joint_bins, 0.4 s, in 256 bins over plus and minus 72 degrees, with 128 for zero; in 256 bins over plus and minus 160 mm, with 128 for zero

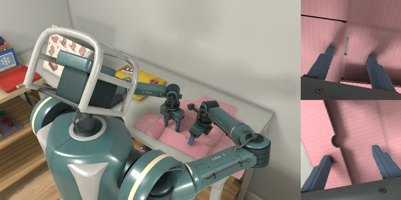R joints 92 29 -105 88 -81 63 -35, 508 -74 37, 4 26 -96, 100 0 4, 71. L joints 78 19 -87 78 -101 86 58, 516 65 15, 1 0 -100, -1 -100 0, 56. Torso joints 328. Base. Camera -253 -480 882, 60 53 -60, 65 -76 -2

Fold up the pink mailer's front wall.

128 128 128 128 128 128 128 162 128 128 128 128 128 128 128 131 128 128 128 128
